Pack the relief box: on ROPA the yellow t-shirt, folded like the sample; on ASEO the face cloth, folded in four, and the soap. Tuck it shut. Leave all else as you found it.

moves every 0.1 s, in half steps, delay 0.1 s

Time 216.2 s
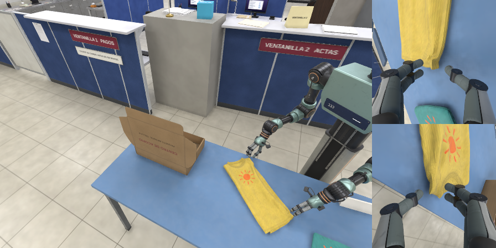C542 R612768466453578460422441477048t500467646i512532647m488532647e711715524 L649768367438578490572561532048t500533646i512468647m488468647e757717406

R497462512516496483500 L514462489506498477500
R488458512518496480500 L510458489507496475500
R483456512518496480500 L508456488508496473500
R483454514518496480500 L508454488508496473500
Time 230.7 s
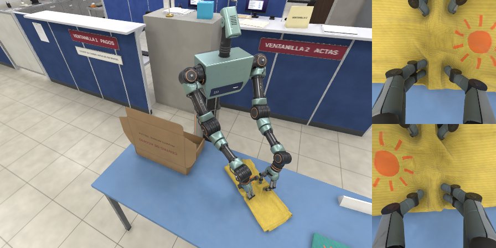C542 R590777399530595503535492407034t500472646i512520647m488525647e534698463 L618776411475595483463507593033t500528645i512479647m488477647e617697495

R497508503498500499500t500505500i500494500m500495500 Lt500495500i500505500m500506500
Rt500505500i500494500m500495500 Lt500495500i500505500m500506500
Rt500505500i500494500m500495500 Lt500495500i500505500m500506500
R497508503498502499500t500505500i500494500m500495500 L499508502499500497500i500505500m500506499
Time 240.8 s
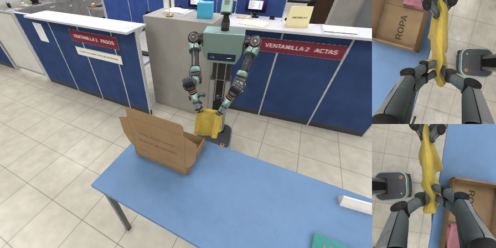C542 R520718531537591483471494405001t500487645i512504647m488506645e516696612 L551718522460591506527506596002t500518644i512499647m488500645e599695588

R503498501 B488501446
B491501458
B494501474
hold
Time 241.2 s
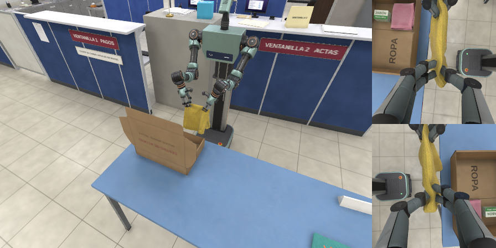C542 R501718547534591476455493411001t500487645i512504647m488506645e510696628 L530718533461591512542506591001t500518644i512499647m488500645e588695590

hold
hold
hold
hold
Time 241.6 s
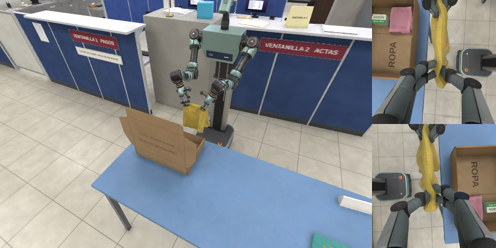C542 R499719548533591476454494412001t500487645i512504647m488506645e510696630 L528719533461591513544506590001t500518644i512499647m488500645e587695591

hold
hold
hold
hold
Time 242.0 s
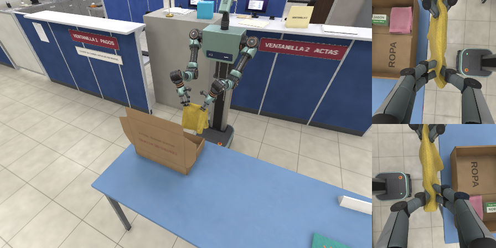C542 R499718548533591476454494412001t500487645i512504647m488506645e510696630 L528718534461591513544506590001t500518644i512499647m488500645e587695591

hold
hold
hold
hold
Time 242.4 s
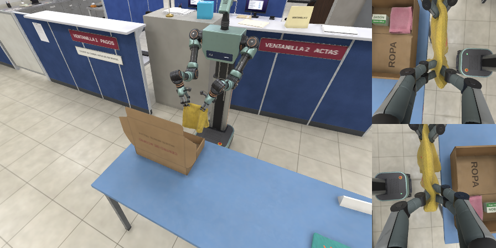C542 R499719548533591476454494412001t500487645i512504647m488506645e510696630 L528719534461591513544506590001t500518644i512499647m488500645e587695591

hold
hold
hold
hold
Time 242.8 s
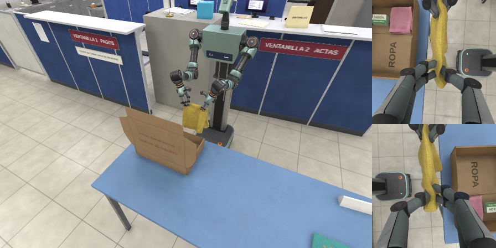C542 R499719548533591476454494412001t500487645i512504647m488506645e510696630 L528719534461591513544506590001t500518644i512499647m488500645e587695591

hold
hold
hold
hold
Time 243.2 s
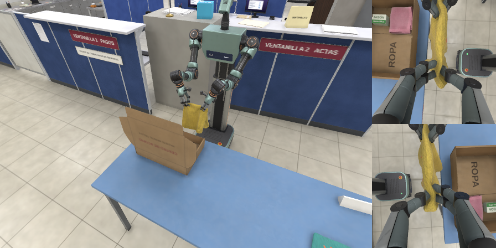C542 R499719548533591476454494412001t500487645i512504647m488506645e510696630 L528719534461591513544506590001t500518644i512499647m488500645e587695591

hold
hold
hold
hold
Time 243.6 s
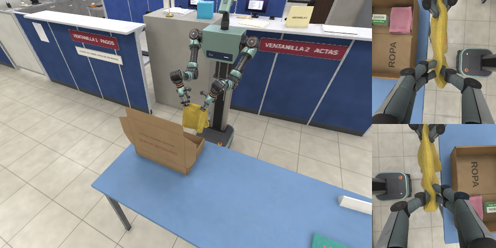C542 R499719548533591476454494412001t500487645i512504647m488506645e510696630 L528719534461591513544506590001t500518644i512499647m488500645e587695591

hold
hold
hold
hold
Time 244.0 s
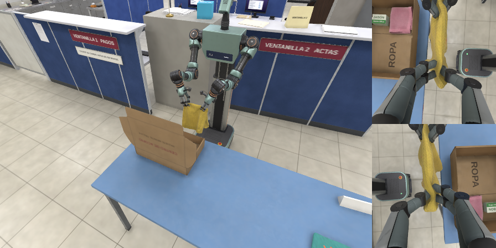C542 R499719548533591476454494412001t500487645i512504647m488506645e510696630 L528719534461591513544506590001t500518644i512499647m488500645e587695591

hold
hold
hold
hold
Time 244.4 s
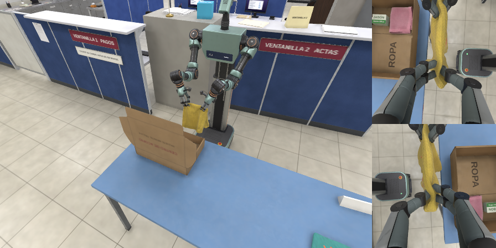C542 R499719548533591476454494412001t500487645i512504647m488506645e510696630 L528719534461591513544506590001t500518644i512499647m488500645e587695591

hold
hold
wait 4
B504500500
B513500500
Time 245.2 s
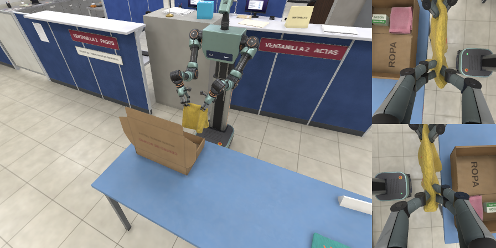C542 R499719548533591476454494412000t500487645i512504647m488506645e510696630 L528719534461591513544506590001t500518644i512499647m488500645e587695591

B525500499
B537501498
B546501498
B552501498
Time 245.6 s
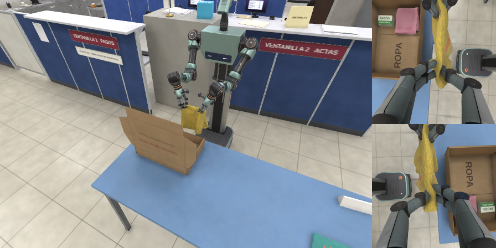C542 R494718539533591476453493412000t500487645i512504647m488506645e505696621 L523718524461591513544506590001t500518644i512499647m488500645e583695582

B552500499
B551500499
B545500498
B535501498
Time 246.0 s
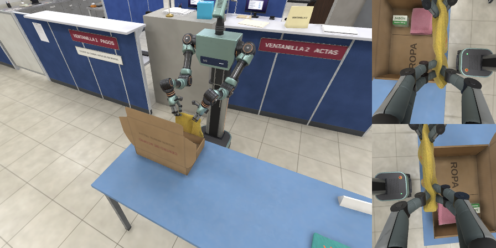C542 R483719518533591476453494412000t500487645i512504647m488506645e496696602 L512719503461591513544506589001t500518644i512499647m488500645e573695562

B523501499
B511500500
hold
hold
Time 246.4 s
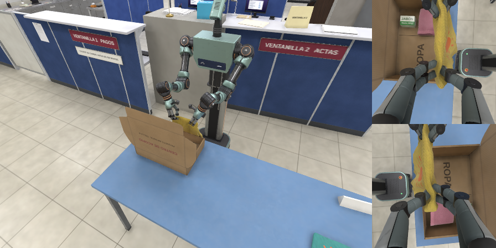C542 R479719510533591476453494412000t500487645i512504647m488506645e491696592 L508719495461591513545506589001t500518644i512499647m488500645e568696553

hold
hold
hold
hold
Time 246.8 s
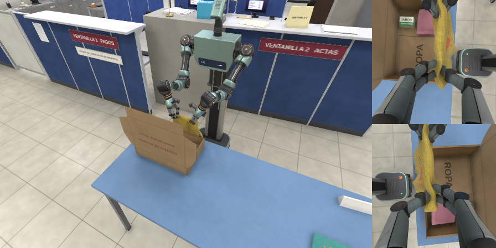C542 R480718512533591476453493412000t500487645i512504647m488506645e491696593 L508718497461591513544506589001t500518644i512499647m488500645e568695553

hold
hold
hold
hold
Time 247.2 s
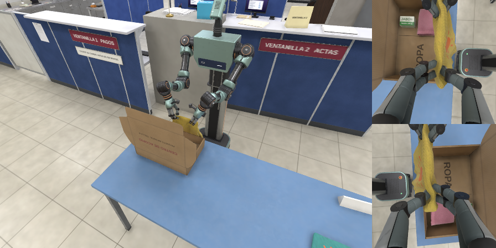C542 R480718511533591476453494412000t500487645i512504647m488506645e491696592 L508719496461591513544506589001t500518644i512499647m488500645e568695553

hold
hold
hold
hold
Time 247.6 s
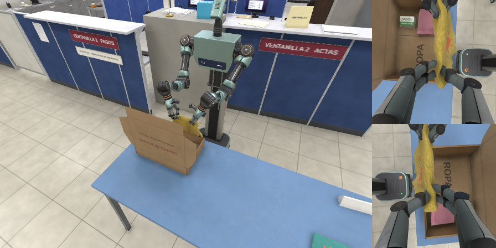C542 R480719511533591476453494412000t500487645i512504647m488506645e491696592 L508719496461591513545506589001t500518644i512499647m488500645e568695553

hold
hold
hold
R496514493498500501500 L497514495497500499500
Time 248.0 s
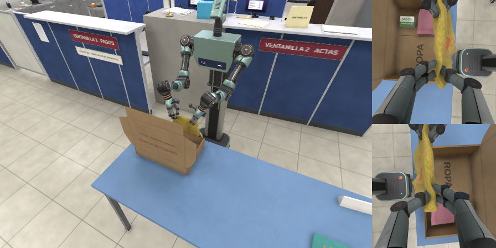C542 R480718511533591476453494412000t500487645i512504647m488506645e491696592 L508719496461591513544506589001t500518644i512499647m488500645e568695553

R495532485496500502500 L495532485496500500500
R493540481496500502500 L493540481495498498500
R493540481496502502500 L493540481493498499500
R494538483495502503500 L494538483493498499500
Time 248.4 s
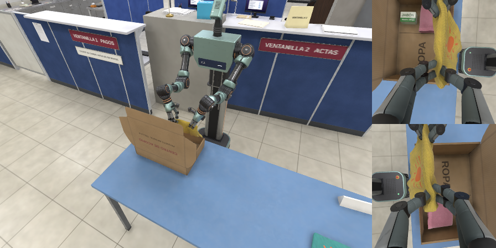C542 R478725508532591474453492412000t500487645i512504647m488506645e490696593 L507725493462592510544508590001t500518644i512499647m488500645e568695552

R495540485 L495538485493498499500
R495540485496500502500 L495538485
R492538484495500503500 L495540485493500499500
R492540484495502503500 L494542483493498499500
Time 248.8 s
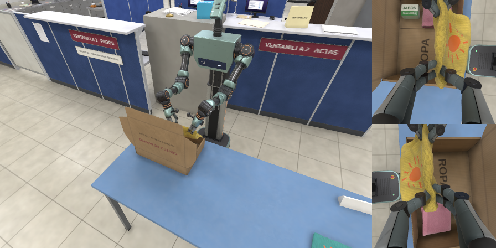C542 R477734504531591472453489412000t500488645i512504647m488506645e489696593 L505734489462592506543512589001t500518644i512499647m488500645e569695552

R494540483495502503500 L493540486494498501500
R495540485493502504500 L495538485492500502500
R495540485493502504500 L495540485492500502500
R494540488495502503500 L495540487493498499500
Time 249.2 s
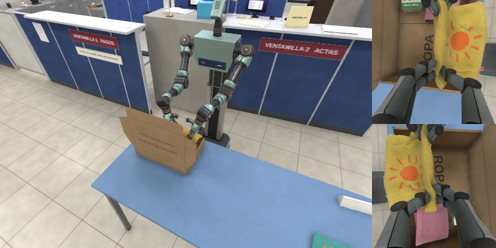C542 R475744500529590468452484414000t500488645i512504647m488506645e488696593 L503744485462593501543516589001t500518644i512499647m488500645e569695552

R494540488495502503500 L496540488493498499500
R497542490495502503500 L495542491494498501500
R499542494495502503500 L496542493494498501500
R500544496495502503500 L498544496494500501500
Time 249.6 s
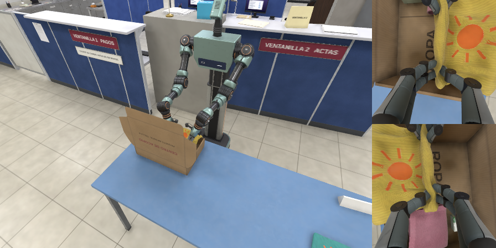C542 R474753497527590464452480415000t500488644i512504647m488507645e487695592 L502753482462593497541520589001t500518644i512498647m488500645e569695551

R499544498495500503500 L499544498494500501500
R500544500496500502500 L502544499494498501500
R500540500496502502500 L502540499496498500500
R500524500 L501526502497500499500
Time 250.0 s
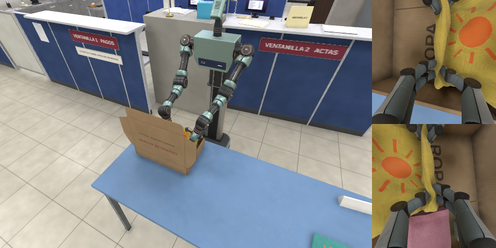C542 R474763496525589462452477415000t500488644i512504647m488507645e486695592 L502763481462592493541524588001t500517644i512498647m488500645e569694550

R501508502 L501506502
L502496504498500501500
hold
hold
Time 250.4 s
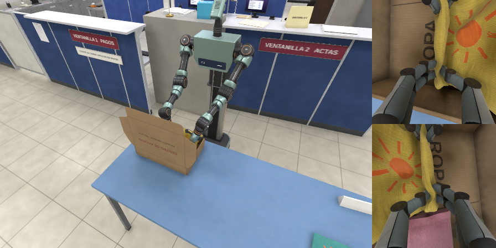C542 R473765495525589461451476416000t500488644i512504647m488507645e486694591 L502765481462592492541525588001t500517644i512498647m488500645e569694550

hold
L501498502
hold
R504496503
hold
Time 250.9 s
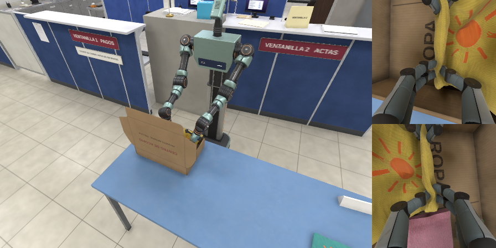C542 R473765495525589461451476416000t500488644i512504647m488507645e486694591 L502765481462592492541525588001t500517644i512498647m488500645e569694550

R502496504
hold
hold
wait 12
B501500500
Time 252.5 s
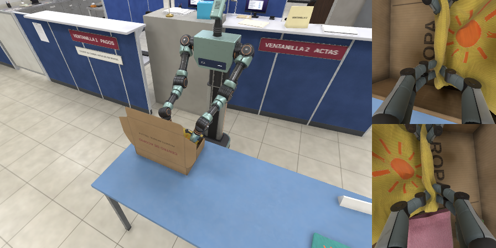C542 R474765495525589461451476416000t500488644i512504647m488507645e486694591 L502765481462592492541525588001t500517644i512498647m488500645e569694550

B502500500
B504500500
B506500500
B508500500
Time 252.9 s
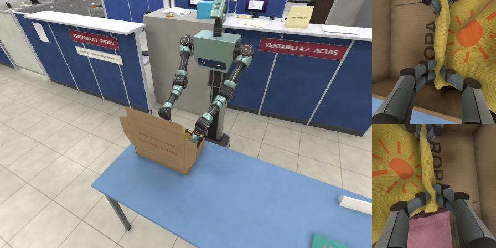C542 R473765495525589461451476416000t500488644i512504647m488507645e486694591 L501765480462592492541525588001t500517644i512498647m488500645e569694549

B510500500
B512501500
B513501500
B514500500
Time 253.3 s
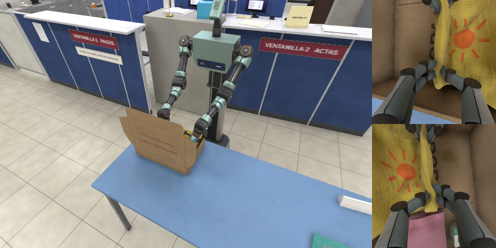C542 R471765490525589461451476416000t500488644i512504647m488507645e484694587 L499765476462592492541525588001t500517644i512498647m488500645e567694545

B514500500
B515500500
B516501500
B517500500
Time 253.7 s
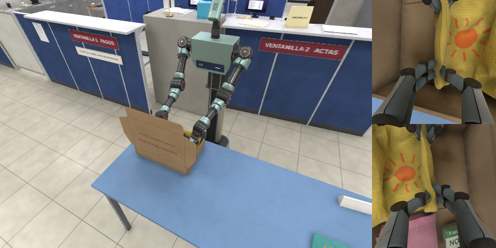C542 R468765485525589461451476416000t500488644i512504647m488507645e482694582 L497765470462592492541525588001t500517644i512498647m488500645e564694540

B517501500
B516500500
B516501500
B515500501
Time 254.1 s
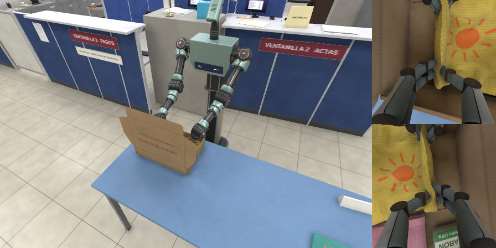C542 R465765478525589461451476416000t500488644i512504647m488507645e478694575 L494765464462592492541525588001t500517644i512498647m488500645e561694533

B515500501
B514500500
B513501500
B511501500
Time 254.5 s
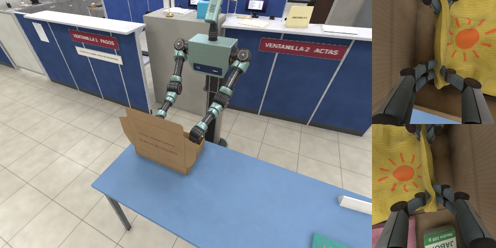C542 R463765473525589461451476416000t500488644i512504647m488507645e476694569 L491765458462592492540525588001t500517644i512498647m488500645e559694528

B510500500
B508500500
B507500500
B505500500
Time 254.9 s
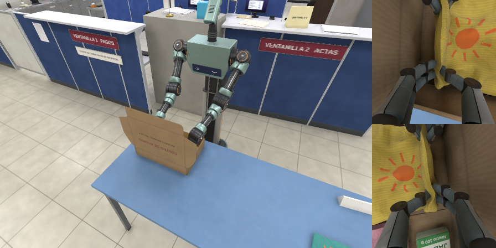C542 R461765469525589461452476416000t500488644i512504647m488507645e474694565 L489765454462592492540525588001t500517644i512498647m488500645e557694524

hold
hold
hold
hold
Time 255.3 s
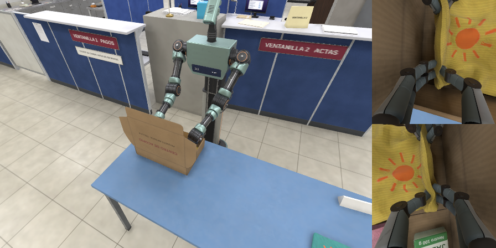C542 R461765468525589461452476416000t500488644i512504647m488507645e473694564 L489765454462592492540525588001t500517644i512498647m488500645e556694523

hold
hold
hold
R502500504 L502500504
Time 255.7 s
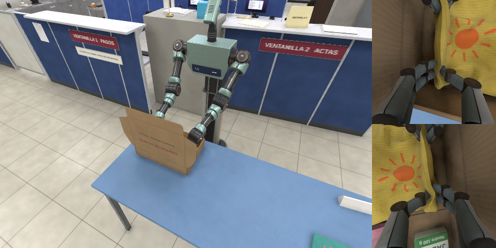C542 R461765468525589461452476416000t500488644i512504647m488507645e473694564 L489765454462592492540525588001t500517644i512498647m488500645e556694523

R503504505 L502504504
R503508505 L503508505
R500510504 L502508504498500501500
R499508503498500501500 L502510504
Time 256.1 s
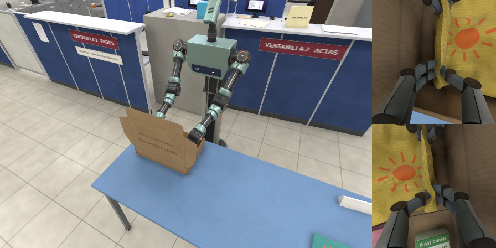C542 R461767469525589461452476416000t500488644i512504647m488507645e473694564 L489767454462592491540525588001t500517644i512498647m488500645e556694523

R502508504 L502510504
R503510505 L502508504
R502508504 L503508505
R500508504498502501500 L503508505498500501500
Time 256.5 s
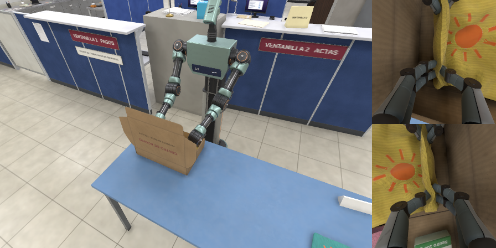C542 R461769469524589460452476416000t500488644i512504647m488507645e473694564 L489769454462592491540525588001t500517644i512498647m488500645e556694522

R501508506 L502508504
R501510506 L502508504
R502508504 L502508504
R502508504 L502508504
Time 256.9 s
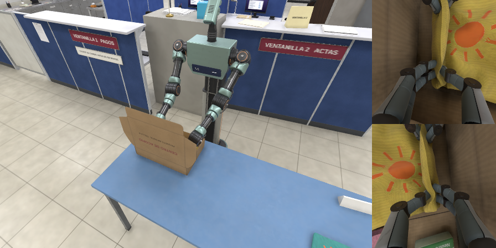C542 R461772469524588460451475416000t500488644i512504647m488507645e473694564 L489772455462592490540526588001t500517644i512498647m488500645e556694522

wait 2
L504500503
Li500507495m500501498
R502500504 Li500490500m500490500
Li500490499m500490500
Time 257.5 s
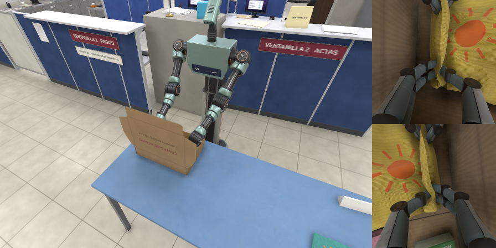C542 R461773469524588460451475416000t500488644i512504647m488507645e472693563 L489773455461592490540526588001t500516644i512497647m488498646e556693522

Li500490498m500489499
Li500490498m500487500
Li500488499m500486500
Li500486499m500485500
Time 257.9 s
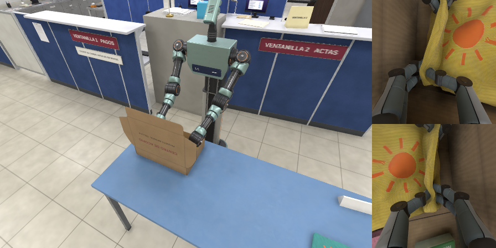C542 R461773469524588460451475416000t500488644i512504647m488507645e472693563 L489773455462592490540526588000t500492631i512479647m488480647e556693522

Li500487500m500487500
hold
hold
hold
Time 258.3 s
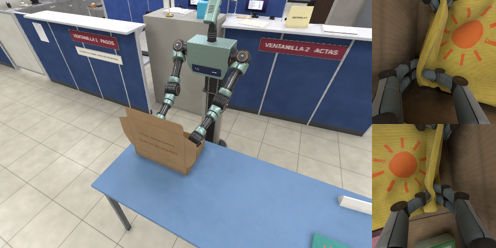C542 R461773469524588460451475416000t500488644i512504647m488507645e472693563 L489773455462592490540526588007t500489629i512465647m488464647e556693522

Ri500491494m500502500
Ri500510499m500514501
Ri500510499m500514501
Ri500510498m500514500
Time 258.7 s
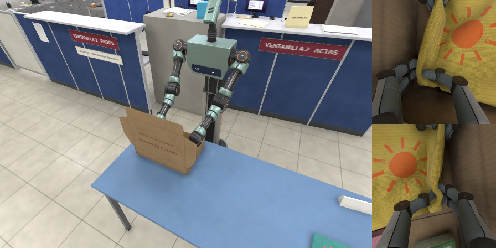C542 R461773469524588460451475416000t500502638i512515648m488518647e472693563 L489773455462592490540526588009t500489629i512463647m488463647e556693522

Ri500512499m500515500
Ri500513499m500513500
Ri500513499
Ri500509499
